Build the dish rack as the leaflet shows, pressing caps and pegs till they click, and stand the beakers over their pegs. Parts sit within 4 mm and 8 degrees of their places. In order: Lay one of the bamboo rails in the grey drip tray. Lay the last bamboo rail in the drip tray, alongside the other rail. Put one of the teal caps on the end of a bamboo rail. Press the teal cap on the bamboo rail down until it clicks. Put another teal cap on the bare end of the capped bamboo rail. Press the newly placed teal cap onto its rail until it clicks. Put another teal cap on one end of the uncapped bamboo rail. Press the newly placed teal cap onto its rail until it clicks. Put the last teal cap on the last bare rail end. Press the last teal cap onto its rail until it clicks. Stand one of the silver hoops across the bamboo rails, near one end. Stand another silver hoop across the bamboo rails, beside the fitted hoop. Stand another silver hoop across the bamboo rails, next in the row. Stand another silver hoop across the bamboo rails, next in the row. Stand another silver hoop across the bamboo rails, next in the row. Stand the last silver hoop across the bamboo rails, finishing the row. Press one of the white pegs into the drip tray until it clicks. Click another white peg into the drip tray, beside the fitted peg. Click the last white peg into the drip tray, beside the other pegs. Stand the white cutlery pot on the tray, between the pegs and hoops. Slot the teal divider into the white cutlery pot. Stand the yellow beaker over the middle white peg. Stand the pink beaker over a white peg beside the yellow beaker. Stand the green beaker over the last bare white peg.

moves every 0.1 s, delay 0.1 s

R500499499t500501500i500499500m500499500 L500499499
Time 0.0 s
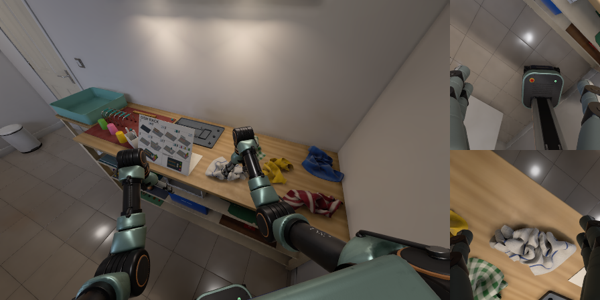C544 R517656369500600500403500478126t500425646i512574647m488574647e537617294 L421656338500600500597500522126t500575645i512426647m488426647e437622264 E487544

R502493499500501500500t500509500i500491500m500491500 L499502493501500500500
R505485500501503500500t500512500i500488500m500488500 L496508485503499501500
R511481500502508501500t500511500i500489500m500489500 L494514474506499502500
R517483500503512501500t500508499i500490499m500490499 L492518463508499502500
R522488501503515501500t500507500i500489500m500489500 L493518454508500502500
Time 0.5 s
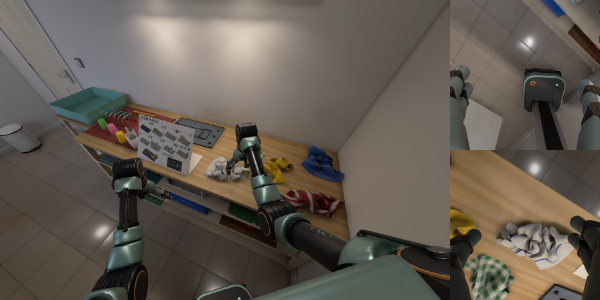C544 R520650369499600502401500486107t500437646i512561647m488561647e539617294 L419660330498600506597500523126t500575645i512426647m488426647e437627255 E487544

R525492502502517501500t500506500i500489500m500489500 L495516451507501503500
R527496504501519501500t500506500i500488500m500488500 L499515450506502503500
R527499504500519501500t500507500i500489500m500489500 L502515450504502502500
R526500504500519501500t500507500i500489500m500489500 L504514450502503501500
R525499504500518500500t500508500i500488500m500488500 L505514450500503500500
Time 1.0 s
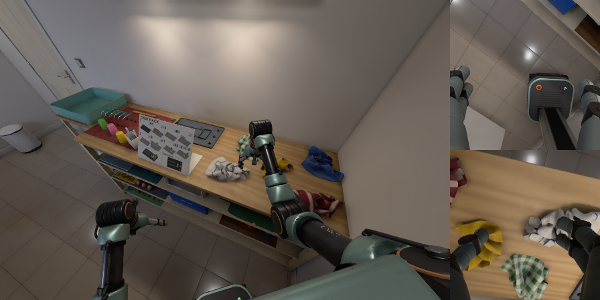C544 R533648372499600504402498518081t500447646i512545647m488545647e549618296 L418669305495598517598502521126t500575645i512426647m488426647e437635224 E487544

R525499504500518500500t500509500i500488500m500488500 L506514450499503500500
R526499504500519501500t500509500i500488500m500488500 L507515450498503500500
R526499503500519501500t500509500i500489500m500489500 L509514451497503499500
R527499503499518500500t500509500i500495500m500495500 L510514451496503498500
R526499504499518500500t500512500i500496500m500496500 L510514451495504498500
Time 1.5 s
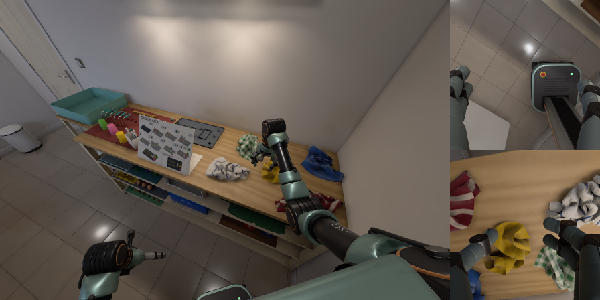C544 R547648374499600504414497550053t500459646i512529647m488529647e560617298 L421677279496599515599502515126t500575645i512426647m488426647e436631195 E487544

R526499504499519500500t500512500 L510514451494504498500
R525499504499519500500t500503499i500495499m500495499 L510513451494503498500
R525499504499518500500t500511497i500489497m500489497 L511512452493502497500
R525499504499518501500t500505499i500497499m500497499 L511510453493502497500
R526498504499518501500t500513497i500493498m500493498 L510508454494502497500
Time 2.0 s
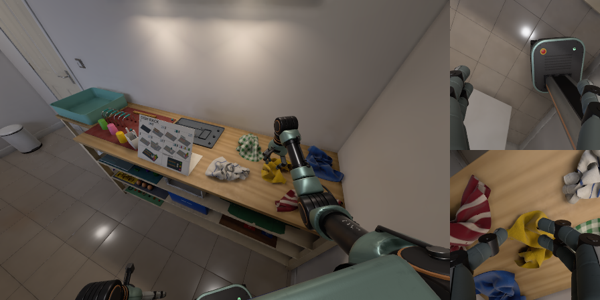C544 R561648377500600502436499577032t500472644i512521645m488521645e569614300 L427684253501600503600499510126t500575645i512426647m488426647e435620174 E487544

R526498503499518500500t500499501i500506501m500506501 L508505462495502498500
R526499503499518500500 L506504472496502498500
R524499504500518500500i500506502m500506502 L504502483497501498500
R523499504500517500500t500497501i500503501m500503501
R519499502500514500500
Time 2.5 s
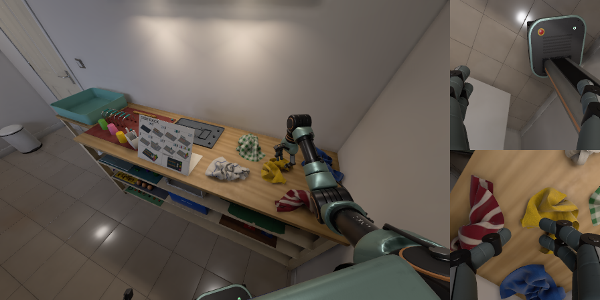C544 R574648380500600500465500594034t500474645i512525646m488525646e577609303 L430687238505600496600496507126t500575645i512426647m488426647e434611164 E487544

R514499501500511500500
R509499500
R503499499500502500500
hold
hold
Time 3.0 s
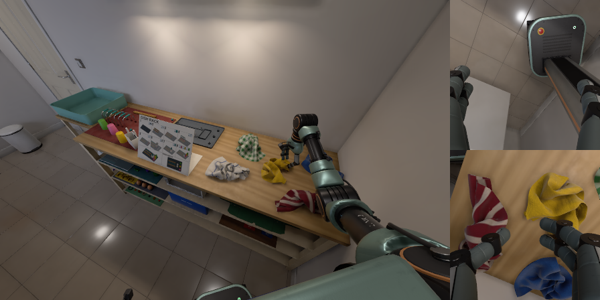C544 R579648380499600500478500598036t500473645i512526647m488526647e581607303 L430687238505600496600496507126t500575645i512426647m488426647e433610163 E487544

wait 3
R499498498 L500499498
hold
R500498498
hold
hold
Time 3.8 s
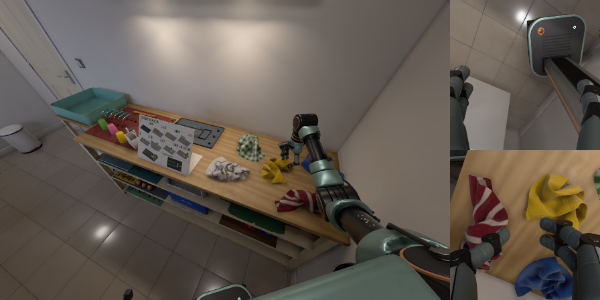C544 R579648380500600500478500597036t500473645i512526647m488526647e581607303 L431686238505600496600496507126t500575645i512426647m488426647e433610163 E487544

hold
B506502504
B515505511
B525508518
R496501504500500499500 B534511525
B542514531
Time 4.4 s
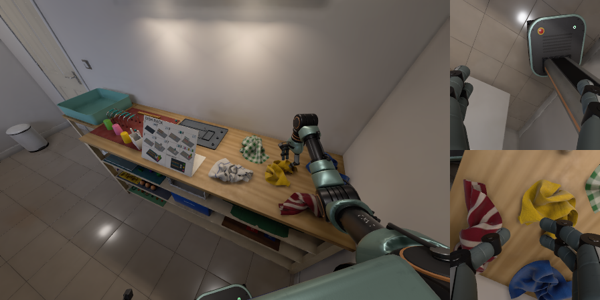C544 R579647381499600500478500597036t500473645i512526647m488526647e580607305 L430686239504600496600496507126t500575645i512426647m488426647e432610166 E487544

B549517536
R498499500 B556520541
B560522545
B563523548
B566524550
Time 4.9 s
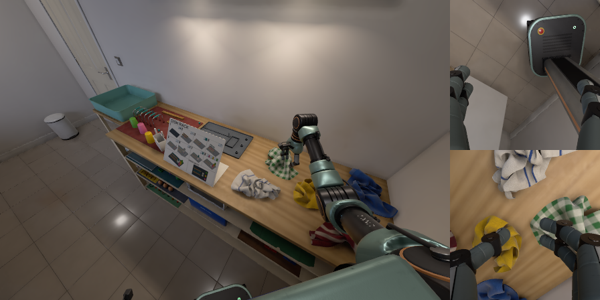C544 R579648380500600500478500597036t500473645i512526647m488526647e580607303 L430686238504600496600496507126t500575645i512426647m488426647e432610164 E487544

B566524549
B565523549
B561521546
B558520543
B552519539
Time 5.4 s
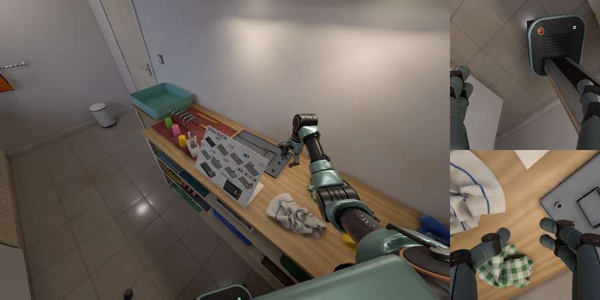C544 R579648380500600500478500597036t500473645i512526647m488526647e581607302 L431686238505600496600496507126t500575645i512426647m488426647e434610162 E487544

B545516534
B537513528
B529510522
B520507515
B510503507
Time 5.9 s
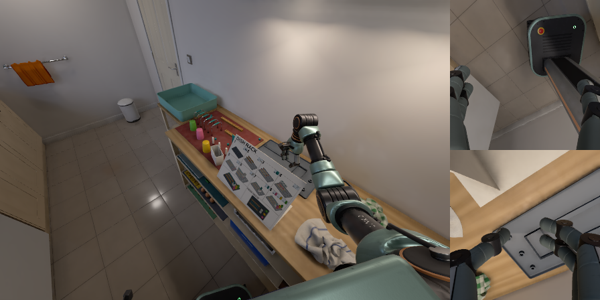C544 R580648379500600500478500597036t500473645i512526647m488526647e582607301 L431686237505600496600495507126t500575645i512426647m488426647e434610161 E487544

B506500504
B513497509
B525495518
B538494527
B550494534
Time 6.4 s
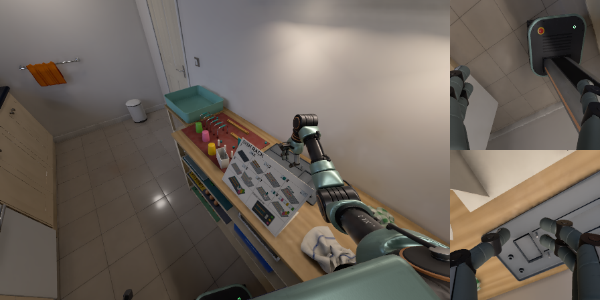C544 R579647381500600501478499597036t500473645i512526647m488526647e580608306 L430686240504600497600496507126t500575645i512426647m488426647e433610167 E487544

B557493538
B562492542
B562492543
B560493542
B554493538
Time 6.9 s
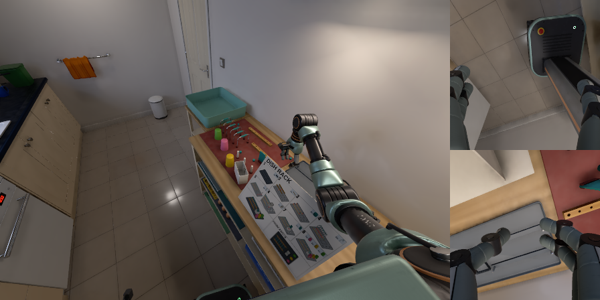C544 R579648380500600500478500597036t500473645i512526647m488526647e581607302 L430686238505600496600496507126t500575645i512426647m488426647e433610162 E487544

B548494535
B537495527
B526496518
B513498509
hold
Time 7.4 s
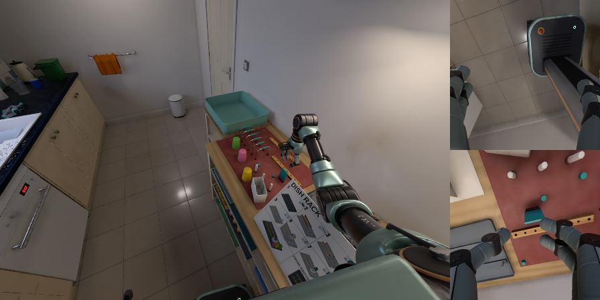C545 R579648379500600500478500597036t500473645i512526647m488526647e581607302 L431686237505600495600496507126t500575645i512426647m488426647e434610162 E487544

B500500500
B501499501
B503499502
B504499503
B506499503
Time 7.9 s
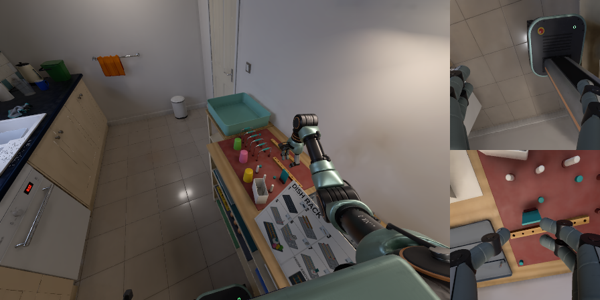C544 R579647381500600500478500597036t500473645i512526647m488526647e581608304 L430686239505600496600496507126t500575645i512426647m488426647e433610165 E487544

B506499504
B507499504
B507499505
B507499505
B508499506
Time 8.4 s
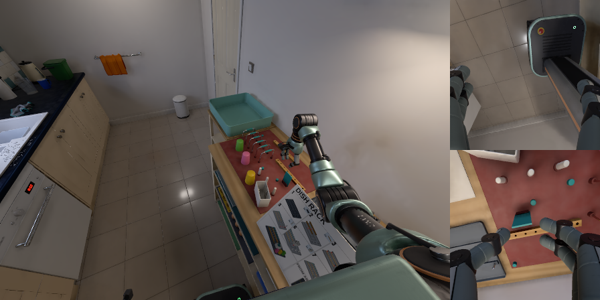C544 R579648380500600500478500597036t500473645i512526647m488526647e581607303 L431686238505600496600496507126t500575645i512426647m488426647e433610163 E487544

B509499506
B510498507
B510498507
B511498508
B511499508
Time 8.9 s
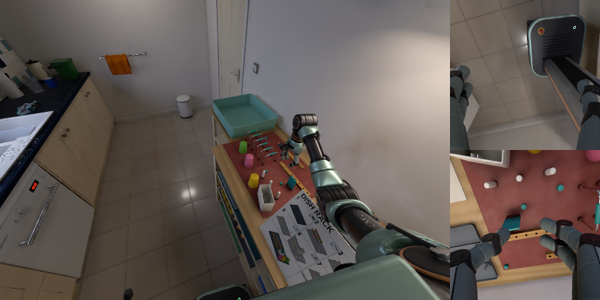C544 R579648380500600500478500597036t500473645i512526647m488526647e581607303 L431686238505600496600496507126t500575645i512426647m488426647e433610163 E487544

B511498508
B510498507
B510498507
B511499507
B511499507
